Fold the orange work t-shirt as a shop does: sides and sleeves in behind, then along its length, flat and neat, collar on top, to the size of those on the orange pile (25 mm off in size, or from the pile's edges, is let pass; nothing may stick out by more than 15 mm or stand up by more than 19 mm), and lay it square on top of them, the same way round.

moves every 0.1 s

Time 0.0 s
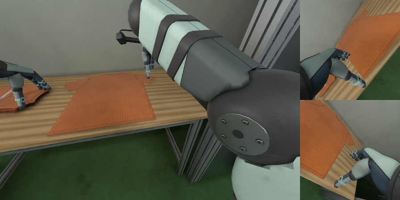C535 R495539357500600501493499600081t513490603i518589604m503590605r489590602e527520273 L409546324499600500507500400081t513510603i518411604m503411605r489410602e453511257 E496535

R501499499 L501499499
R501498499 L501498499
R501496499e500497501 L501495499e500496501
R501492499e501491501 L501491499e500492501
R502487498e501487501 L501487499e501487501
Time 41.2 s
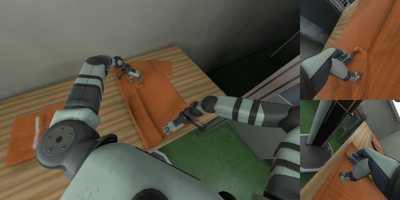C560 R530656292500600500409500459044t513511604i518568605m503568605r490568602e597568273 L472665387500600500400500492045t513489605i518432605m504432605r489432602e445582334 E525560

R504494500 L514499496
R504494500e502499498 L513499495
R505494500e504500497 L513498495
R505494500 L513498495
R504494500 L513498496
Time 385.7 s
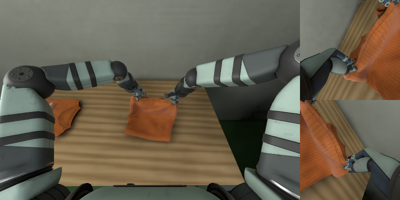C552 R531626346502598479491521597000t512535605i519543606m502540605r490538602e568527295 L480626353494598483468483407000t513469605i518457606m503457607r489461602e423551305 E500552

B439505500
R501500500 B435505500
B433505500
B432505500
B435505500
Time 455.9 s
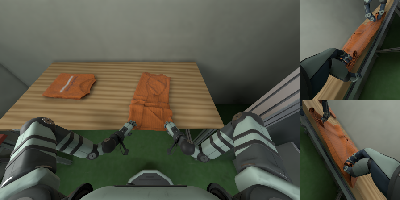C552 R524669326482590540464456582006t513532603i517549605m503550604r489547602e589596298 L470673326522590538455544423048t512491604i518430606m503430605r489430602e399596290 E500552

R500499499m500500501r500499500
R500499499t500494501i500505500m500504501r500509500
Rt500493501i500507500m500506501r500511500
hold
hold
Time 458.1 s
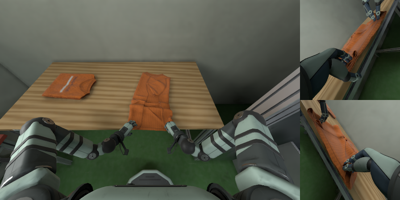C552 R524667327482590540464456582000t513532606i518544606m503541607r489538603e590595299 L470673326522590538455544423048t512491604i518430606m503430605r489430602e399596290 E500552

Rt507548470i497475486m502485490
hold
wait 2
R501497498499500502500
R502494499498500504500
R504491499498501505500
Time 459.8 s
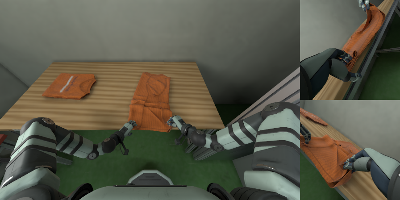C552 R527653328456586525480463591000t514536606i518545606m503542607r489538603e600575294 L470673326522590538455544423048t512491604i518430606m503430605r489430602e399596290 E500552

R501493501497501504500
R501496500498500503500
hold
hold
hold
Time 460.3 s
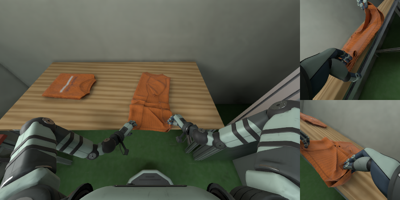C552 R527652329452585522482466592000t514536606i518545606m503542607r489538603e601572293 L470673326522590538455544423048t512491604i518430606m503430605r489430602e399596290 E500552

R497500499500500498500
R495501500500500497500
R492502500501500496500
R491503501501500494500
R491504501500500494500
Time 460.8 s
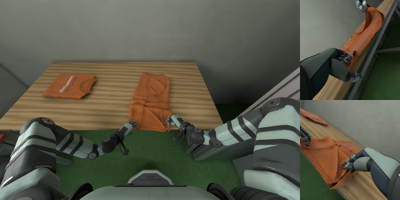C552 R524653329457588523480466592000t514536606i518545606m503542607r489538603e597572297 L470673326522590538455544423048t512491604i518430606m503430605r489430602e399596290 E500552

R490504501500500494500
R490505500500500493500
R491506500500500493500
R491506500500500493500
R491507500501500493500
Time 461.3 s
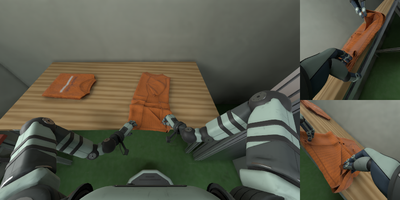C552 R520656330467592523476469592000t514536606i518545606m503542607r489538603e589571302 L470673326522590538455544423048t512491604i518430606m503430605r489430602e399596290 E500552

R491507500501500494500
R492508499501500494500
R492508499501500494500
R492508499501500494500
R493509499501500494500
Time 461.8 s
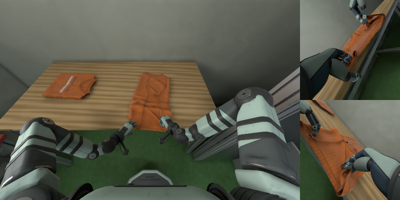C552 R515661330479595525473470591000t514536605i518545606m503542607r489538603e580572306 L470673326522590538455544423048t512491604i518430606m503430605r489430602e399596290 E500552

R494509499501500495500
R495506500501500496500
R497505499501500497500
R499503499
R500501499500500499500
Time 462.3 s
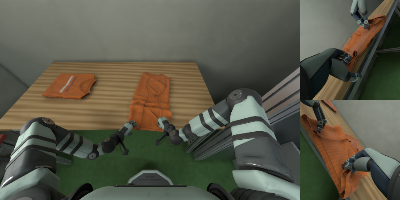C552 R513664331486595526471471591000t514536605i518545606m503541607r489538603e577575308 L470673326522590538455544423048t512491604i518430606m503430605r489430602e399596290 E500552

hold
hold
hold
R500501497500500499500
R499502495500500498500
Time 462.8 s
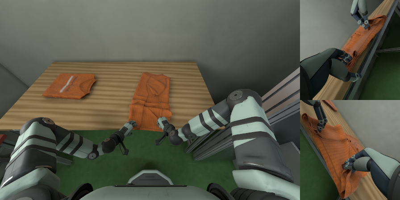C552 R513665330487596526470471591000t514536605i518545606m503541607r489538603e577576308 L470673326522590538455544423048t512491604i518430606m503430605r489430602e399596290 E500552

R499503494500500498500
R499503493500500498500
R499503493500500498500
R499503495500500498500
R500502496
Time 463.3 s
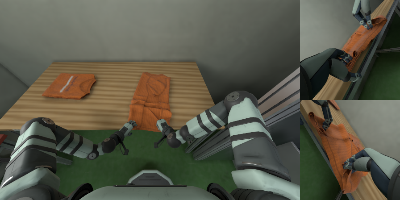C552 R512667328491596526470472591000t514536605i518545606m503541607r489538603e576578308 L470673326522590538455544423048t512491604i518430606m503430605r489430602e399596290 E500552

R501500498
hold
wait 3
R500500498t506542474i497475486m501486491r500501500
R501500497t502525488i499489495m500498497r499511501
R501500495t499499498i500511500m500514500r498524502
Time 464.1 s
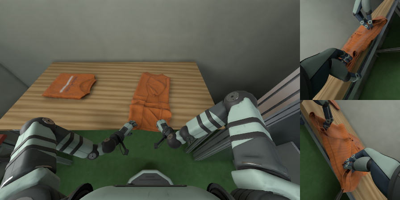C552 R512667327491596526470472591000t514537605i519547607m503544606r488544603e576578308 L470673326522590538455544423048t512491604i518430606m503430605r489430602e399596290 E500552

R501500494t499477500i499520500m500528500r498529500
R502501494t499469499i498523498m501525499r501517499
R502501494t499473499i499517498m500515498r502508498
R502500495t499488499i500507499r502505499
R501500495m500501500
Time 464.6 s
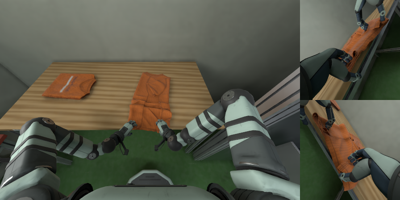C552 R513667324491596526470473591050t512508604i517571605m503570605r489569602e573577309 L470673326522590538455544423048t512491604i518430606m503430605r489430602e399596290 E500552

R502501494i500499500
R502500494t500501500i500499500
R502500494
R502501494
R502501494
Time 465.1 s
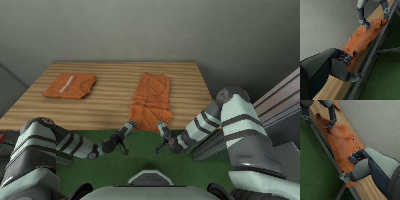C552 R513668322491596526469473591049t512509604i518570605m504570605r489570602e568576310 L470673326522590538455544423048t512491604i518430606m503430605r489430602e399596290 E500552

R502500494
R502499494
R503498494
R504498494
R504498495
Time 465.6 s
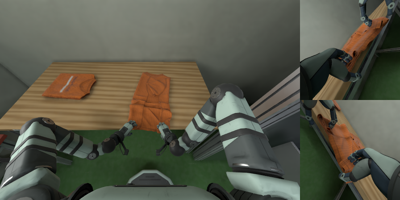C552 R515667319491596526469473591049t512509604i518570605m504570605r489570602e562573311 L470673326522590538455544423048t512491604i518430606m503430605r489430602e399596290 E500552

R503498496
hold
hold
hold
hold
hold
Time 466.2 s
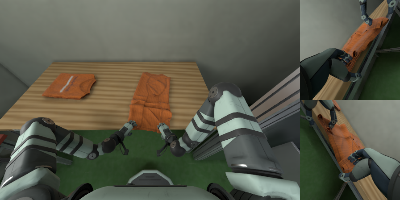C552 R515667319491596526470473591049t512509604i518570605m504570605r489570602e560572311 L470673326522590538455544423048t512491604i518430606m503430605r489430602e399596290 E500552

Re512509499
Re519516497
Re521519496
R501500499e521520495
Re524522492
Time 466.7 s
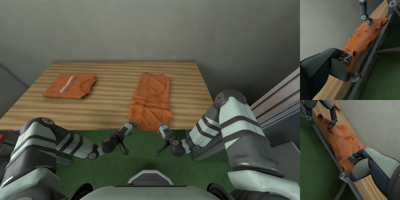C552 R515667319491596526470473591049t512509604i518570605m504570605r489570602e568579310 L470673326522590538455544423048t512491604i518430606m503430605r489430602e399596290 E500552

Re526525490
Re525527488
Re526528485
R501500498e527528482
R503500499501499500500e520518486
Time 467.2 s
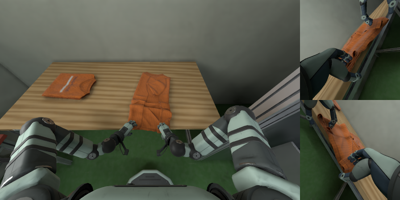C552 R515667319491596526470473591049t512509604i518570605m504570605r489570602e582593303 L470673326522590538455544423048t512491604i518430606m503430605r489430602e399596290 E500552

R506499500502498500500
R508499500503497501500
R510499501504496501500
R511499502504496501500
R510500501504496502500
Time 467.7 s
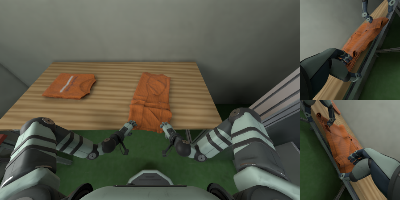C552 R520667320488595530465467588049t512509604i518570605m504570605r489570602e586594301 L470673326522590538455544423048t512491604i518430606m503430605r489430602e399596290 E500552

R507501501504497502500
R504502501503498501500
R503503501502499501500
R503505501502499501500
R502507500502499501500
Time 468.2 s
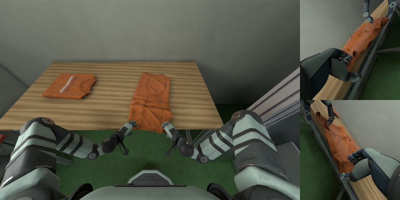C552 R522668322484592535462462584049t512509604i518570605m504570605r489570602e588595299 L470673326522590538455544423048t512491604i518430606m503430605r489430602e399596290 E500552

R501508500502499501500
R501508499
R501506499501500500500
R500503501501500500500
R500501503
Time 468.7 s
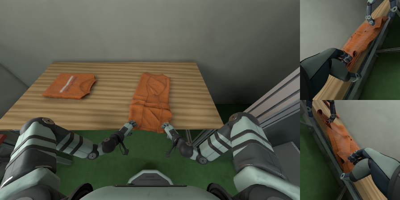C552 R522672323483591537462460583049t512509604i518570605m504570605r489570602e587598299 L470673326522590538455544423048t512491604i518430606m503430605r489430602e399596290 E500552

R500500504
R500500505
R500500505
R500500504
R500500504m499499500
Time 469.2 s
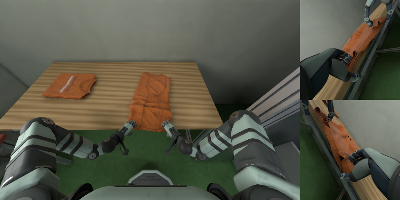C552 R522672326483591537462459583049t512509604i518570605m504570605r489570602e587596300 L470673326522590538455544423048t512491604i518430606m503430605r489430602e399596290 E500552

R501500504
R501500502
R500500500i500500501
R500500499
hold
Rm500501500
hold
Ri500500499m501501500
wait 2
L500499499
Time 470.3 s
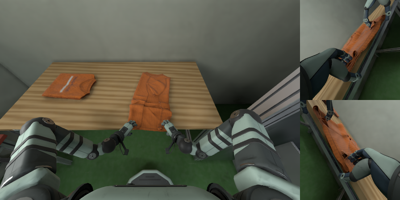C552 R522672327483591537462460583049t512509604i518570605m504570605r489570602e587595300 L470673326522590538455544423048t512491604i518430606m503430605r489430602e399596290 E500552

L500498499
L502498498
Ri500499500 L503499496
L504500495
L504500495
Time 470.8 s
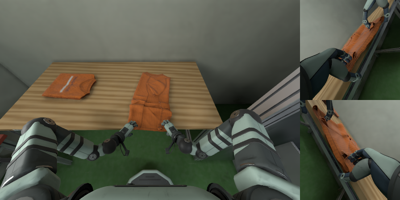C552 R522672327483591537462460583049t512509604i518570605m504570605r489570602e587595300 L471672325522590538455544423048t512491604i518430606m503430605r489430602e400597290 E500552

Rm500500501 L503499495
L503499495
L504500496
L504500496
L503499496
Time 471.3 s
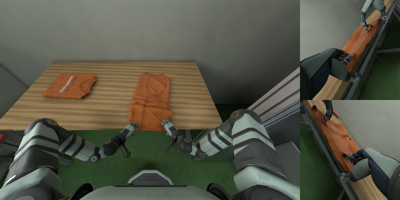C552 R522672327483591537462459583049t512509604i518570605m504570606r489570602e587595300 L473672323522590538455544423048t512491604i518430606m503430605r489430602e401598291 E500552

Rm499500500 L503499495
hold
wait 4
Rm500501500
L500499500
hold
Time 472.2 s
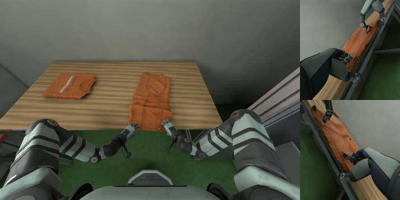C552 R522672327483591537462460583049t512509604i518570605m503570605r489570602e587595300 L474672322522590538455544423048t512491604i518430606m503430605r489430602e401599291 E500552

Ri500500501m501500500
hold
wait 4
Ri500500499 L502500499
L504500499
L505499499
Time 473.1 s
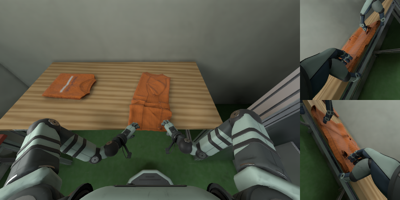C552 R522672327483591537462460583049t512509604i518570605m504570605r489570602e587595300 L475672322522590538454544423048t512491604i518430606m503430605r489430602e402599291 E500552

Rm499500500 L504499500
L504499499
L504500499
L504500499
L504499500
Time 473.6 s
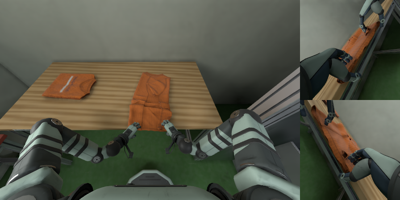C552 R522672327483591537462460583049t512509604i518570605m503570605r489570602e587595300 L477672322522590538455544423048t512491604i518430606m503430605r489430602e403600292 E500552

L504499499
L504500499
L504500499
L504499500
Ri500499501m501500500 L503499499
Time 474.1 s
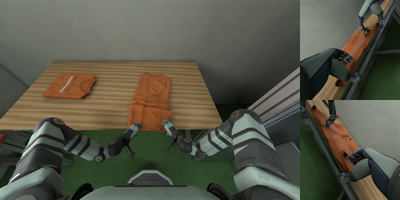C552 R522672327483591537462460583049t512509604i518570605m503570605r489570602e587595300 L479672323522590538455544422048t512491604i518430606m503430605r489430602e405601293 E500552

hold
hold
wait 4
Ri500499499m499500500 L499498500
R500500498501500500500 L497495501
R500500497 L495494501
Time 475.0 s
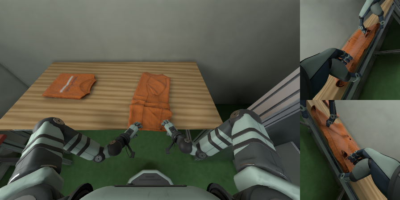C552 R522672327483591537462459583048t512509604i518569605m503570605r489570602e587595300 L479672323522590538455544423048t512491604i518430606m503430605r489430602e404600293 E500552

Rm500500501 L493494501
R499500497501500501500 L491496502
R499501496 L490498503
R500500496m500499500 L489499503
R500500496501500500500i500500501 L489500503
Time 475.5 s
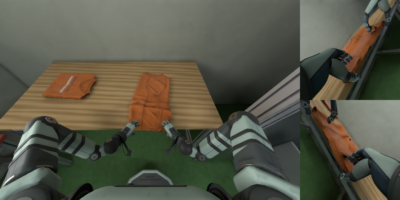C552 R522672326482591539462458582049t512509604i518569605m503571606r489570602e587597299 L474670324522590538455544423048t512491604i518430606m503430605r489430602e401596292 E500552

R500501496 L491501503
R499501497501500501500e504507495 L494501501
R500501497m501498499e507507493 L498502500
R501501496501500500500i500500499e506506494 L500503500
Ri500499499e505506494 L501504499
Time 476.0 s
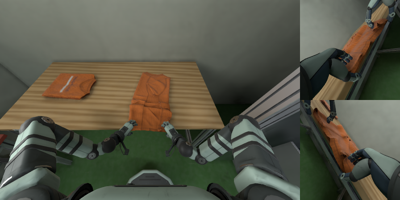C552 R522672325482590540463456582049t512509604i518570606m503571605r489570602e589601297 L471671326522590538455544423048t512491604i518430606m503430605r489430602e399595291 E500552

R500500497501500500500m500498500 L500504499
R500500497e505505494 L500503499
Re506504494 L500502499
hold
hold
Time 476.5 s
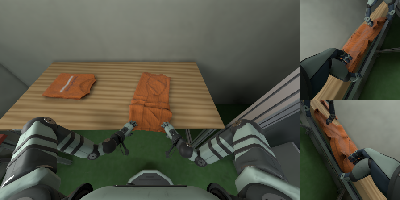C552 R522672324482589541463455581049t512509604i518570605m503570605r489570602e591604294 L471673326522590538455544423048t512491604i518430606m503430605r489430602e400596291 E500552

L500500499
Rm500498500
Ri500499501
hold
R500501498
R500502498
R500502500
R500502501
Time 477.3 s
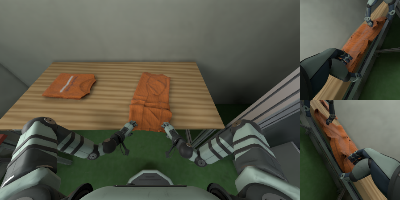C552 R522672324481589541463455581049t512509604i518570606m503570605r489570602e591604294 L471673326522590538455544423048t512491604i518430606m503430605r489430602e400596291 E500552

R501502503500500500500
R501502504i500500499
R501502504
R501502503
R501502503
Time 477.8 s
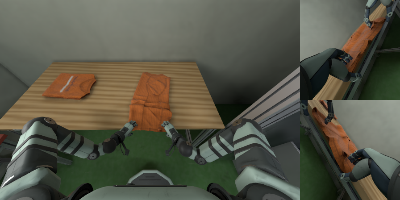C552 R522672326481589542463454581048t512509604i518569605m504569605r489570602e591603295 L471673326522590538455544423048t512491604i518430606m503430605r489430602e400596291 E500552

R501501504m500500501
R501501504
R501502504i500500501
hold
R500502501
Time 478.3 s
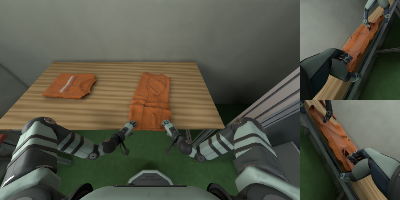C552 R522672328481589542463454581048t512509604i518570606m504569605r489570602e591601296 L471673326522590538455544423048t512491604i518430606m503430605r489430602e400596291 E500552

Rm499500501
hold
hold
hold
R501500499t500501500m500499500r500499500 L501499500t500499500r500501500
R501499499t500504500i500497500m500495500r500496500 Lt500496500i500503500m500504500r500504500
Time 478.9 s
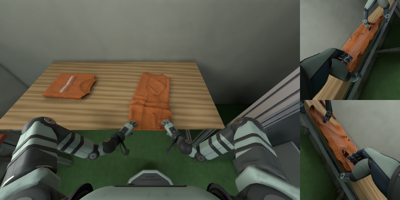C552 R522672328481589542463454581048t512509604i518570606m503570606r489570602e591601296 L471673326522590538455544423048t512491604i518431606m503430605r489431602e400596291 E500552

R500499499t500508500i500493500m500492500r500492500 L501498501t500492500i500507500m500508500r500508500
R500499499t500510500i500490500m500489500r500490500 L502498501t500490500i500510500m500510500r500510500
R500499499t500504500i500490499m500494499r500495500 L502498500t500496500i500502500m500501500r500505500
R500499498t500503500i500494499m500494499r500496500 L501498499t501483497i500509498m500505499r500505500
Ri500498499m500499499r500497500 L501498500t500499500i500504499m500503500r500502500
